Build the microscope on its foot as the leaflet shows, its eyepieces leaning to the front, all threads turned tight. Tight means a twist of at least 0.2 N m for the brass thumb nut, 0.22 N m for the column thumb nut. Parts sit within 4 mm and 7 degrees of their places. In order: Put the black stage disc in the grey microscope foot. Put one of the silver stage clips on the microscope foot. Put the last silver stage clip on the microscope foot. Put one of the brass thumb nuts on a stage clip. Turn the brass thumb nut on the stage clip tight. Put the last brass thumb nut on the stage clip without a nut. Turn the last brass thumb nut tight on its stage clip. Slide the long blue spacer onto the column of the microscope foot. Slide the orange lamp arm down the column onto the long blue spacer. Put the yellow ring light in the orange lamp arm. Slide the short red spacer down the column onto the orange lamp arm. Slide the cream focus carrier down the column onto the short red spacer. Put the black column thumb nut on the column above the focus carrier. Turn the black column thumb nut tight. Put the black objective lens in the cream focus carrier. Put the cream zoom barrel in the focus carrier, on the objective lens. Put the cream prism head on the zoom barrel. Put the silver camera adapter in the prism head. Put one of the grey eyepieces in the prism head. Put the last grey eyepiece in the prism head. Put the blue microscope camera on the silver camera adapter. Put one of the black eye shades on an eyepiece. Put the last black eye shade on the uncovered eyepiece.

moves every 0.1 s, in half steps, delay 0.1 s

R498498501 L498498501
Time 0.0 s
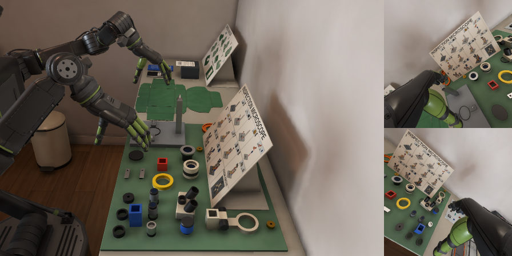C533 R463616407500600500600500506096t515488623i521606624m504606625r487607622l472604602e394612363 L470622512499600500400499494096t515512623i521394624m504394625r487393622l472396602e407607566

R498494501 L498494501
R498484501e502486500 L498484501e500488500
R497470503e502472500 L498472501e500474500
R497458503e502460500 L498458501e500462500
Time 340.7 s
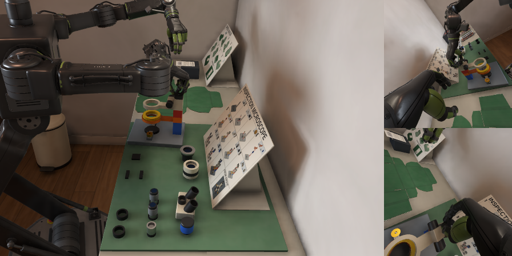C533 R492643535499600503582499557005t519542620i522555622m508568626r490543556l478542551e478588442 L487619593507598483462518591051t515486624i524420625m506420625r490459566l479461559e409588603

hold
hold
R497498497500500500500
hold
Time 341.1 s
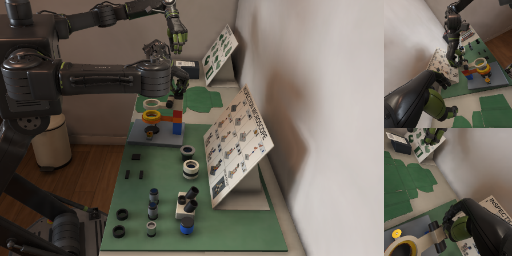C533 R493643536499600503582499557001t519544619i522555623m507565626r490543556l478542551e478588442 L488619593507598483463518591051t515486624i524420625m506420625r490459566l479461559e409588603

Rt499505498i500496499m498486495
R496498493
Rt499503499i500497499m499487495
Rt498494502i500505501m500495497r500498502l501499502
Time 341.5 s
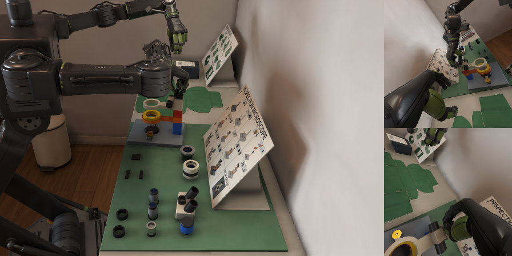C533 R493642536499600503582499557000t518545619i523555623m506564626r490543556l478542551e478588442 L488619593507598483462518591051t515486624i524420625m506420625r490459566l479461559e409588603

Rt498480504i501515502m500507499r500498506l501498505
Rt497474505i502519502m499512500
Rt497473504i501515501m499512500r500499504l500499504
Rt499486502m499509500r500500502
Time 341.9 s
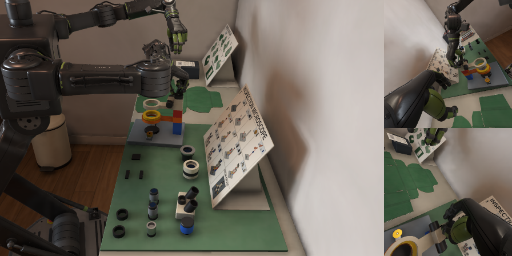C533 R492643535499600503582499557031t515525624i524571625m506572625r490541561l479540556e478588442 L487619592507598483463518591051t515486624i524420625m506420625r490459566l479461559e409588603

Rt500496500i499503500m500503499r500500502l500500502
Rm500499500r500500502
Rr500500502l500500502
Rt500501500r500500502
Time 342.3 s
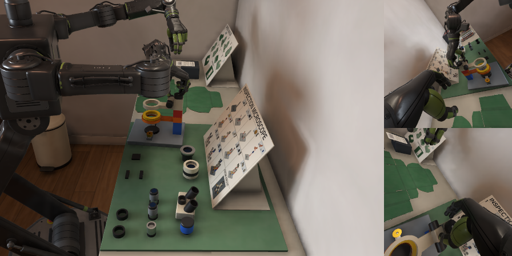C533 R492643536499600503582499557044t515517624i524575625m506576625r490541564l478540558e478588443 L487619592507598483463518591051t515486624i524420625m506420625r490459566l479461559e409588603

R504496491496490499500
R518498473493460496500l501500501
R527500465495432497500
R517500473498420500500
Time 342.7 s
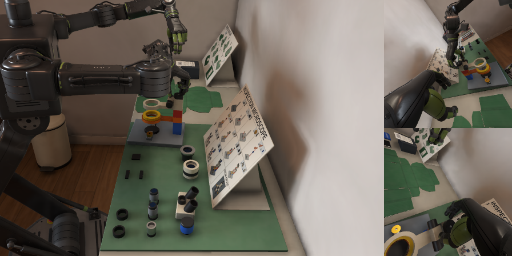C533 R495643532501600499570500572043t515518624i523575625m506576625r490541565l479539559e479588436 L487619593507598483462518591051t515486624i524420625m506420625r490459566l479461559e409588603

R505498489500418502500
R499496498500418502500
R496496501500428500500
R491496502502458500500
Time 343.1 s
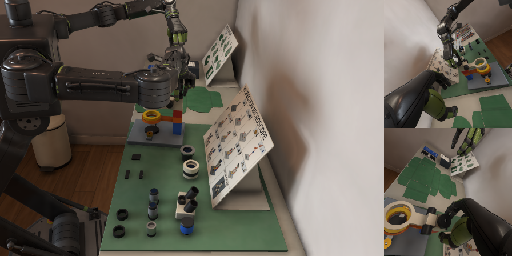C533 R498643530501600498519502598043t515518624i523576625m505575625r490541566l479539559e479592433 L488619592507598483463518591051t515486624i524420625m506420625r490459566l479461559e409588603

Rm502501500
R495498495500498500500
hold
Rt500505500i500495500m500495500
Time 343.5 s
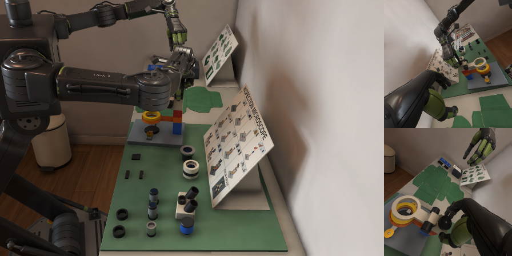C533 R496642531501600499506501600043t515518624i523576625m507576625r490541566l479539559e479593433 L487619593507598483462518591051t515486624i524420625m506420625r490459566l479461559e409588603

R499500498500504500500
R496500499t500505500i500501500m500495500e501494506
Rt500504500i500502500m500501500
R497498495500504500500t500504500
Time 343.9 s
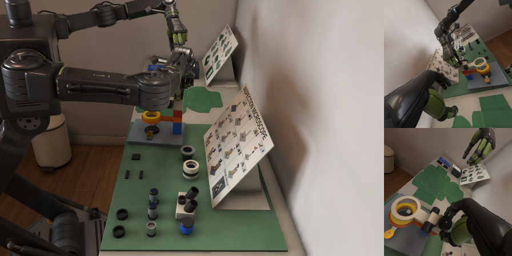C533 R496643531501600499508501600036t515523624i524576625m507572626r490541566l479539559e479592433 L487619593507598483462518591051t515486624i524420625m506420625r490459566l479461559e409588603

R497498495500514500500t500504500
R499498498500522500500t500504500
R499498498500526498500t500504500
R499498498500528498500t500501500i500499500m500498500
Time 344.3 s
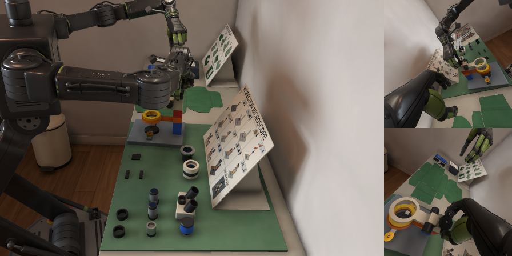C533 R496643530501600499520501598034t515527625i524576625m507575626r490541566l479539559e479590432 L487619592507598483463518591051t515486624i524420625m506420625r490459566l479461559e409588603

R499498498500528500500t501515496i499492499m499491498r500500499l500500499
R498498500500528500500t503527490i499486497m499485495r500500497l500500497
R499498498500528498500t505534486i498483496m499481493e501488506
R500498498500528498500i499486497r500500497
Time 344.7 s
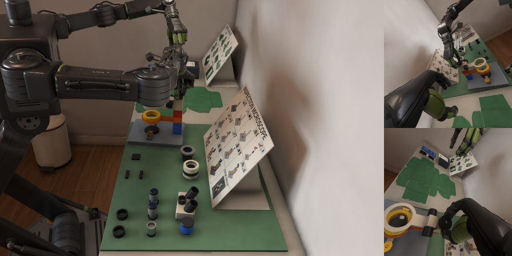C533 R496643531501600499541500591030t511529624i524571625m507575626r490541563l479540557e479588432 L487619592507598483463518591051t515486624i524420625m506420625r490459566l479461559e409588603

R500498498500528500500t508534486i498486497m498478493r500500497l501501498
R501498496500530500500t510534485m498478492l501501498
R503498497500530500500t512534485m497478492r500500497l501501498
R503498497498528500500t513535485l500500498
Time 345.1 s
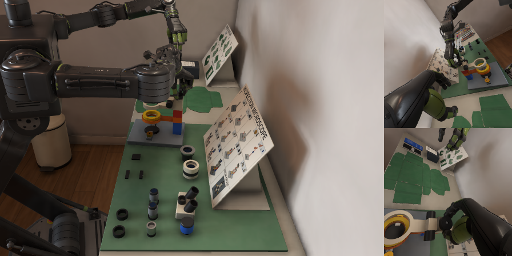C533 R495643531501600500558499581030t509528624i524570625m508576626r490541560l479540555e479587434 L487619592507598483462518591051t515486624i524420625m506420625r490459566l479461559e409588603

R503498495498522500500t514535485r500501497l500500498
R503496497498514500500
R500496500500510500500i497485496m501489496r500501498l500500498
R500496502500510500500
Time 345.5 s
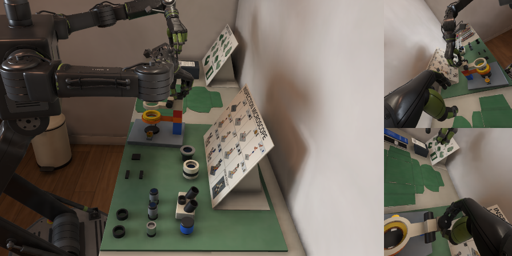C533 R496643530501600499567500574026t515529624i524572625m505567624r490541558l479541553e479587435 L487619592507598483463518591051t515486624i524420625m506420625r490459566l479461559e409588603

R500496502500510500500i497484495r499501498l500501499
R500496502500512500500
R500496500500520500500e498490516
R500496500500526498500
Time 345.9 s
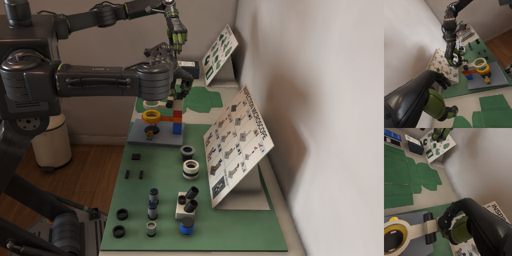C533 R496643530500600499574500567026t513529624i525572625m506568624r490542556l478541551e479586437 L487619592507598483463518591051t515486624i524420625m506420625r490459566l479461559e409588603

R500496500500528498500
R502496500500528500500
R502496499500522500500
R502496499500514500500
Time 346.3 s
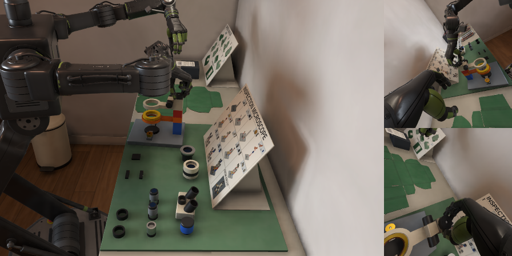C533 R495643531501600500584500554026t509529624i526572625m506569625r490542556l478541551e478586440 L487619592507598483462518591051t515486624i524420625m506420625r490459566l479461559e409588603

R504496499498512500500t515534485i495483495r500501500l500500499
R505496497498512500500
R503496497499514498500t518534485m500487495
R503496497500514498500
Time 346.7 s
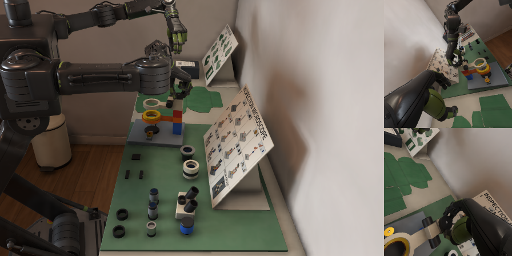C533 R495643531501600499588499548026t508529623i527571625m506569625r490543556l478541551e478586442 L487619592507598483462518591051t515486624i524420625m506420625r490459566l479461559e409588603

R505496497500514500500
R499498498500500500500t521535484i494482495
hold
hold
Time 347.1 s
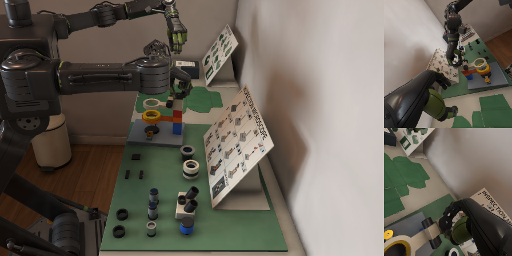C533 R495643531501600500587499549026t508530623i527572625m506570625r490543556l478541551e478586441 L487619592507598483463518591051t515486624i524420625m506420625r490459566l479461559e409588603

Rt522535484i494481494
hold
Rt519530487i494483495m499488496
Rt509513497i497493499m500495499
Rt500499500i500501500m500501500
Rt500497500i500503500m501503500
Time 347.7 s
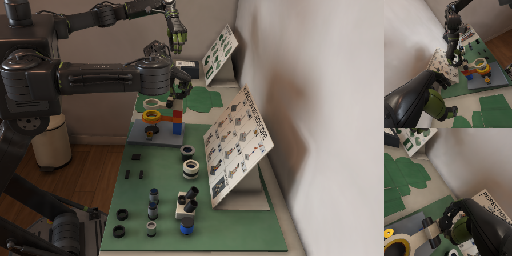C533 R495643531501600500588499548029t508528624i527572625m506571625r490543556l478541551e478586442 L487619592507598483463518591051t515486624i524420625m506420625r490459566l479461559e409588603

Rt500496500i501505500m500505500
Rt503484500i499512500m500513500r500498503l500499503
Rt506483500i498507500m500509500r500499503
Rt506488500i497503500m500504500r500498507l501498506
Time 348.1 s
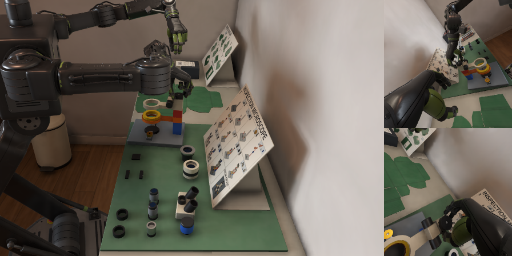C533 R495643531501600500588499547051t510516624i526582625m506581625r490542558l478540553e478586442 L487619592507598483462518591051t515486624i524420625m506420625r490459566l479461559e409588603

Rt504497500i498498500r500500504l501499503
Rr500499503
R499496496t501502501r500500502l500500502
R499478496
